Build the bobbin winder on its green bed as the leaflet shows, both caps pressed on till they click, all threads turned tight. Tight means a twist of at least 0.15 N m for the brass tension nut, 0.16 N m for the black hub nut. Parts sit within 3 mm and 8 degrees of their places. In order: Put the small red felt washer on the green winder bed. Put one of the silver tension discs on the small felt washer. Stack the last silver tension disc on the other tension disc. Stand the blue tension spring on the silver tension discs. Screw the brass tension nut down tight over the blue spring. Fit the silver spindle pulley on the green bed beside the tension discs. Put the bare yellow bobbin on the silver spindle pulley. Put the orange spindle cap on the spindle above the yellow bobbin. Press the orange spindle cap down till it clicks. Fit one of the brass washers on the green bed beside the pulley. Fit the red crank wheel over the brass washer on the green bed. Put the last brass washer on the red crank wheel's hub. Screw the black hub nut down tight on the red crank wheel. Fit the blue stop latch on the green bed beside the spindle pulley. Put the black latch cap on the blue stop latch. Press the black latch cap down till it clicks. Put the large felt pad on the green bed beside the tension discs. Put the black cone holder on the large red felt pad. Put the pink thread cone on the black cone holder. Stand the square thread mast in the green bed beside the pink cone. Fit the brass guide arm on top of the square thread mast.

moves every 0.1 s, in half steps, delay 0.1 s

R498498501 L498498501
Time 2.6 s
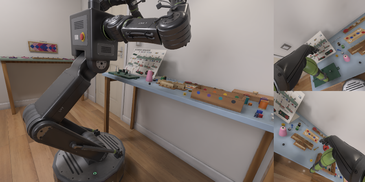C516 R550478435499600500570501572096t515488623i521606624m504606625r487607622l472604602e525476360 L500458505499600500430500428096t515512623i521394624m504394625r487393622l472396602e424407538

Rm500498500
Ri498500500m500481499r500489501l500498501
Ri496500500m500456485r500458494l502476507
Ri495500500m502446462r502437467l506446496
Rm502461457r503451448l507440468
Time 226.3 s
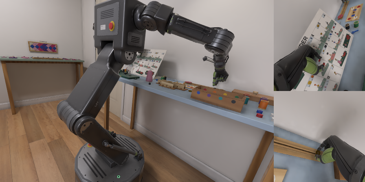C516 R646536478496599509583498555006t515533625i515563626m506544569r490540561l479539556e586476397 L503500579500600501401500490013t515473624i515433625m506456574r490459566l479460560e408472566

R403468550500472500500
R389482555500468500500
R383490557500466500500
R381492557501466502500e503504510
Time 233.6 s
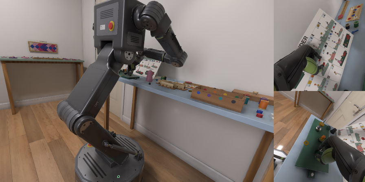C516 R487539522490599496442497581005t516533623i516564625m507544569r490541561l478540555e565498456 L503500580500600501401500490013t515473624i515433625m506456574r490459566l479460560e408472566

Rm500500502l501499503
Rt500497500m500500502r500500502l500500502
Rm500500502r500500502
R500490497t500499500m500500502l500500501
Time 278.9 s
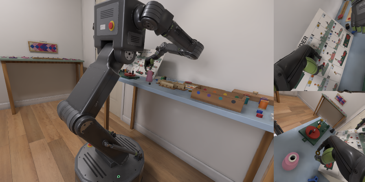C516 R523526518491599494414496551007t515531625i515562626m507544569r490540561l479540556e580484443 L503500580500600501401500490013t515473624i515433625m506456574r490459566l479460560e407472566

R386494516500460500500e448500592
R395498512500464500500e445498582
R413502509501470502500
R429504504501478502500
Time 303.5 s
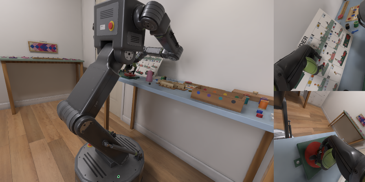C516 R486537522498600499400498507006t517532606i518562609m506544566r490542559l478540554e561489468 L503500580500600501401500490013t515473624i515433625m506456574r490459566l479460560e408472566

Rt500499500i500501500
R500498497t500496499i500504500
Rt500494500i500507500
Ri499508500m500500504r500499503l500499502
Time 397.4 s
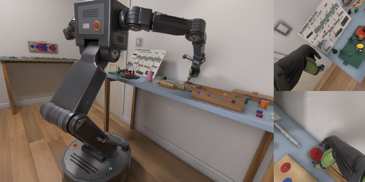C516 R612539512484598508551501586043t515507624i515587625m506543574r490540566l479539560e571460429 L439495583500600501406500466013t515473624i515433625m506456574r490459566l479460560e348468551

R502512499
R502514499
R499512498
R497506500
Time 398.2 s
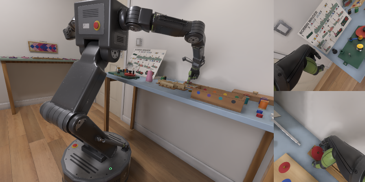C516 R612543512484598509551500586043t515507624i515587625m506543574r490540566l479539560e571462430 L439495583500600501406500466013t515473624i515433625m506456574r490459566l479460560e348468551

hold
Rt500501500i500499500
Rt500505500i500495500
R499496498
Rt500504500i500495500
Rt500504500i500495500
Ri500495500
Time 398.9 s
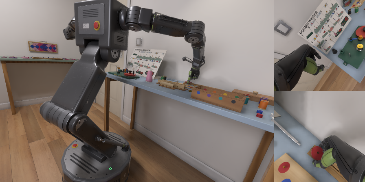C516 R612543512484598509551501586036t515511624i515581625m506543574r490540566l479539560e571462430 L439495583500600501406500466013t515473624i515433625m506456574r490459566l479460560e348468551

Rt500503500i500495500
Rt500501500i500499500
Rt500505499i500495499m500500498r500500498l500501498
R499498498m500500497r500500497
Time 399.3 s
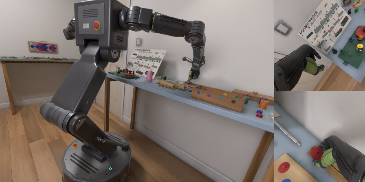C516 R612543512484598509551501586033t515513624i515578626m506543574r490540566l479539560e571462430 L439495583500600501406500466013t515473624i515433625m506456574r490459566l479460560e348468551

Rt500506500i500494500m500500497r500500497l501500497
Rt500506500m500500497r500500497l500500498
Rm500500497r500500497l500500498
Ri501494499m500500497l500501498
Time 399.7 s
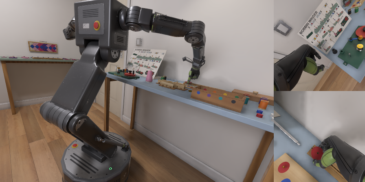C516 R612543512484598509551500586031t515514624i515577626m506543571r490540562l479539556e571462430 L439495583500600501406500466013t515473624i515433625m506456574r490459566l479460560e348468551

R499494498
R499492498m500501498r500501499l500501498
R498484497
R498474497
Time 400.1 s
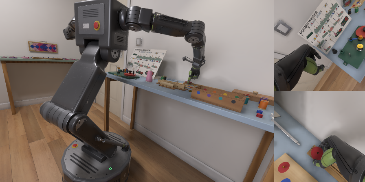C516 R613542512484598509551500586032t515514624i515577625m506544568r490540560l479540554e571462429 L439495583500600501406500466013t515473624i515433625m506456574r490459566l479460560e348468551

R490456497499496498500
R477436499499490498500
R448432503500484500500
R411442507501478502500
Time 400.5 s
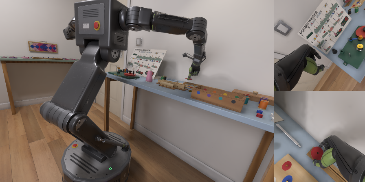C516 R611533512485599508548500588032t515514624i515577625m506544567r490541560l478541553e571458425 L439495583500600501406500466013t515473624i515433625m506456574r490459566l479460560e348468551

R384460510501474502500e495482466
R372476514500470500500e495486476
R367488517500468500500e499492488
R366494520500466503500
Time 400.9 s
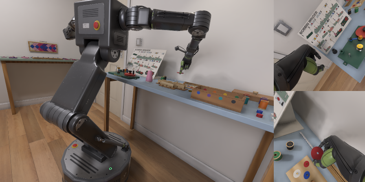C516 R588524513484599505530500595032t515514624i515577625m506544567r490541560l478541553e569454417 L439494583500600501406500466013t515473624i515433625m506456574r490459566l479460560e348468551

R366494523500466503500
R367496525501464502500
R367496527500464500500
R368494529500464500500e510498555
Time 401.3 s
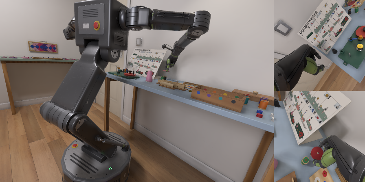C516 R559523517483599501504500600032t515514624i515577625m506544567r490541560l478541553e570454420 L439495583500600501406500466013t515473624i515433625m506456574r490459566l479460560e348468551

R369494531501464502500e509494567
R371494534501464502500
R371496537500464500500
R372494538500464500500
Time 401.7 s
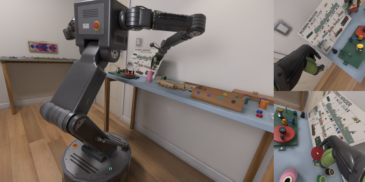C516 R530522524484599496477500597032t515514624i515577625m506544567r490541560l478541553e572454434 L439495583500600501406500466013t515473624i515433625m506456574r490459566l479460560e348468551

R373496540501464502500e487500611
R374496544501464502500
R376494548500466500500
R376494548500466500500
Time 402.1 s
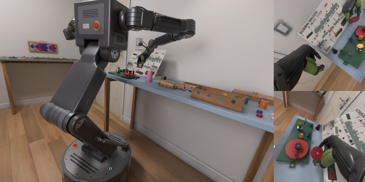C516 R502522532485599492451500587032t515514624i515577625m506544567r490541560l478541553e569454458 L439495583500600501406500466013t515473624i515433625m506456574r490459566l479460560e348468551

R379494551501466502500e440506618
R380494552501468502500e429504613
R387496552503472500500
R395498549503476500500
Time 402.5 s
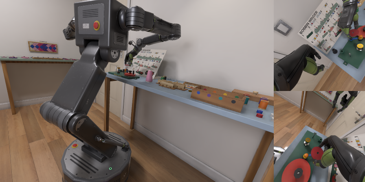C516 R475521543488598488431500572032t515514624i515577625m506544567r490541560l478541553e555456485 L438495583500600501406500466013t515473624i515433625m506456574r490459566l479460560e348468551

R410498543503480500500
R427504536500482500500
R449510525500488500500e445514540
R467514516501492502500
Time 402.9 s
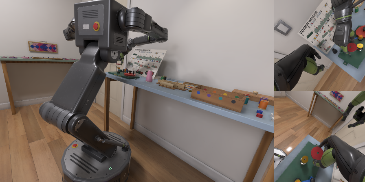C516 R455522553490598486419500559032t515514624i515577625m506544567r490541560l478541553e539460500 L438495583500600501406500466013t515473624i515433625m506456574r490459566l479460560e348469551

R485512506
R494508499
R502502499502500499500
hold
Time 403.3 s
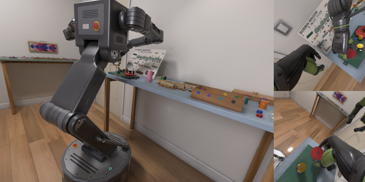C516 R450524556490598486417500556032t515514624i515577625m506544567r490541560l478541553e534463503 L438495583500600501406500466013t515473624i515433625m506456574r490459566l479460560e348469551

R500498497
hold
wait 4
R504496495
hold
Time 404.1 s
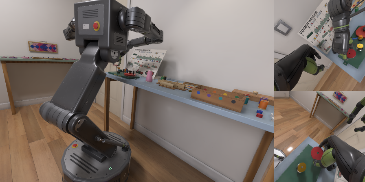C516 R450525556490599486417500556032t515514624i515577625m506544567r490541560l478541553e534462503 L438495583500600501406500466013t515473624i515433625m506456574r490459566l479460560e348469551

hold
hold
R502500499
R502502499
hold
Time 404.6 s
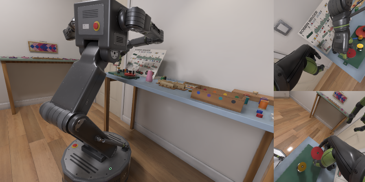C516 R450524555490599486417500556032t515514624i515577625m506544567r490541560l478541553e534462503 L438495583500600501406500466013t515473624i515433625m506456574r490459566l479460560e348469551

R500500497
R500500497
hold
hold
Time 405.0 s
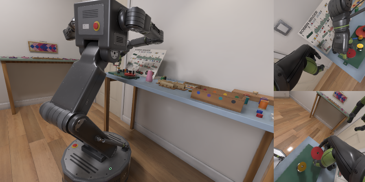C516 R451525555490599486417500556032t515514624i515577625m506544567r490541560l478541553e534463503 L438495583500600501406500466013t515473624i515433625m506456574r490459566l479460560e348469551

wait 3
R500500497
hold
R500502497
R500502497
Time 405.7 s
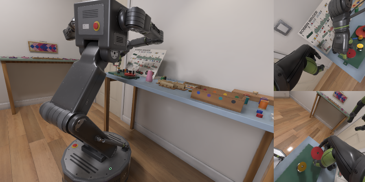C516 R450526556490599486417500556032t515514624i515577625m506544567r490541560l478541553e534463503 L438495583500600501406500466013t515473624i515433625m506456574r490459566l479460560e348469551

R500502497
hold
R500502497
hold
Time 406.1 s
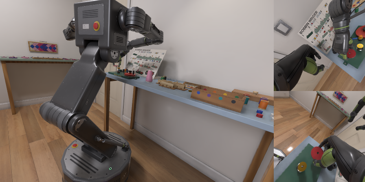C516 R450526556490599486417500556032t515514624i515577625m506544567r490541560l478541553e534464503 L438495583500600501406500466013t515473624i515433625m506456574r490459566l479460560e348469551

R500502497
hold
R500502497
R500504497
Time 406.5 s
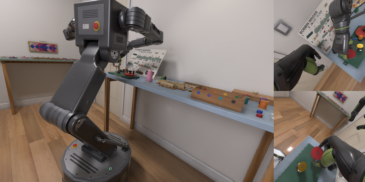C516 R450527556490599486417500556032t515514624i515577625m506544567r490541560l478541553e534464503 L438495583500600501406500466013t515473624i515433625m506456574r490459566l479460560e348469551

R502506496
R502508496
R500508497
R500508497
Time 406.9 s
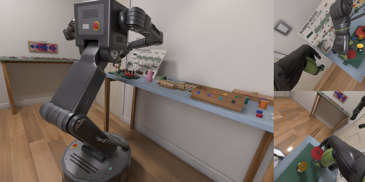C516 R450529555490598486417500556032t515514624i515577625m506544567r490541560l478541553e534465503 L438495583500600501406500466013t515473624i515433625m506456574r490459566l479460560e348469551

R500508497
R500508497
R500510497
R500510497
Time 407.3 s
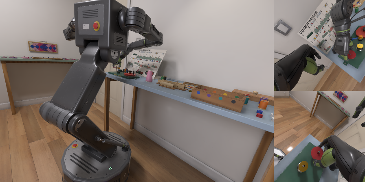C516 R450531556490599486417500556032t515514624i515577625m506544567r490541560l478541553e533467503 L438495583500600501406500466013t515473624i515433625m506456574r490459566l479460560e348469551

R500508497
R500506497
R500508497
R500508497
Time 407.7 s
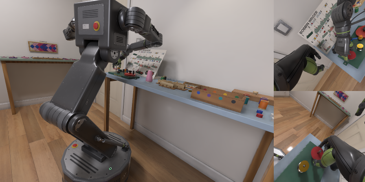C516 R450534556490598486417500556032t515514624i515577625m506544567r490541560l478541553e533468503 L438495583500600501406500466013t515473624i515433625m506456574r490459566l479460560e348469551

R502508496
R502508496
R500510497
R500510497
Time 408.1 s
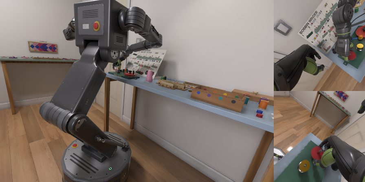C516 R450536555490598486417500556032t515514624i515577625m506544567r490541560l478541553e533470503 L438495583500600501406500466013t515473624i515433625m506456574r490459566l479460560e348469551

R500508497
R500508497
R500508497
R502508496
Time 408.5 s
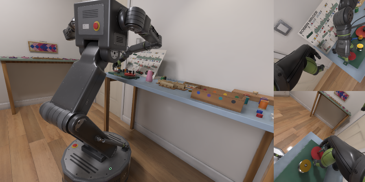C516 R450538555490599486417500556032t515514624i515577625m506544567r490541560l478541553e532471503 L438495583500600501406500466013t515473624i515433625m506456574r490459566l479460560e348469551

hold
hold
hold
Rt500503500i500497500 L499482498i500502499
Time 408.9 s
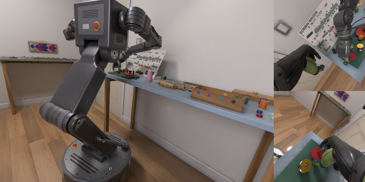C516 R450539555490598486417500556032t515514624i515578625m506544567r490541560l478541553e532472502 L438495583500600501406500466013t515473624i515433625m506456574r490459566l479460560e348469551

Rt500499500i500499500 L494470502t501495499i501507498m500500498r500500498l500500498
R500498497t500498500i500502500 L473476514t500500501i500501500m500500501r500501500l500501500
R500496497t500496500i500504500e497492502 L456494524t500497500i500503500m500500499r500500499l500500499
R499482498t500493500i500508500m500500502r500500502l500500501 L461512521t500496499i500504499m500500497r500500497l500500497
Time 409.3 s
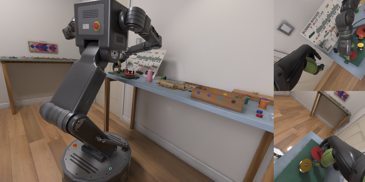C516 R451539555490598486417500556034t515513624i515579625m506544567r490541560l478541553e532472502 L436491585500600501406500466008t515470624i516437624m506456573r490460565l479461559e347467551

R499464498m500499504r500500503l501498503 L477520512t500499500i499500500m500500501r499500500l500500501
R500444497t500497500i500504500m500499505r500500503 L490516503t500496499i500502499m500500501r499500500l501500500
R505430504503502500500m500500505l501498503 L499506498500500500500t500501501i500498501m500500502r500500502l500500502
R522440526506506498500m500500503r500500502l500500502 Lt500496499i500503499m500500499r500500499l500500499
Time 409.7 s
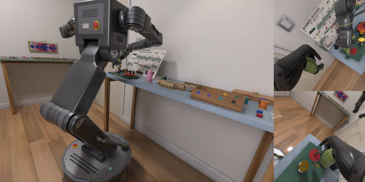C516 R450531556490599486417499556043t515507624i515587625m506543571r490541563l479539556e533467503 L429495588500600500406500466005t515467623i516439624m506457573r490460565l479461559e342465547

R540462552508510494500l500500502e497472507 Li500504499m500500497r500500497l500500497
R552488568509514491500m500500501r500500502 Lt500503501i500498501m500500501r500500501l500500501
R554510572510516490500l500500502 Li499496502l500500502
R547520562511514492500r500499501 Lr500500502
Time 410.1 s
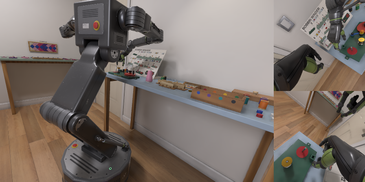C516 R459525568494600493423500563043t515507624i515587626m506544574r490541565l479539558e534462503 L430495588500600500406500466005t515467624i516438625m506457572r490460564l478461558e342465547

R538522549508512494500 Lr500500501
R527524530506508495500
R515522517505504496500
R506514505
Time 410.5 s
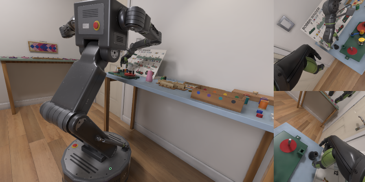C516 R466530578497600498427500569043t515507624i515587626m506544574r490540566l479539560e531465504 L430495588500600500406500466009t515470625i515436626m506457574r490460566l478461559e342465547

R502506499
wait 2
R500498497
hold
R500498497
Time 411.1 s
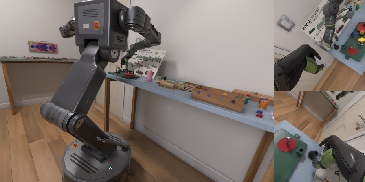C516 R467532579498600499428499569043t515507624i515587626m506544574r490540566l479539560e531466505 L430495588500600500406500466009t515470625i515436626m506457574r490460566l478461559e342465547

hold
R500500497t500505500i500495500
R500508497t500511500i500489500e494496505
R500516497t500501500i500499500e492502503
R500518497t500505500i500495500m500500498r500501498l500501498e493512500
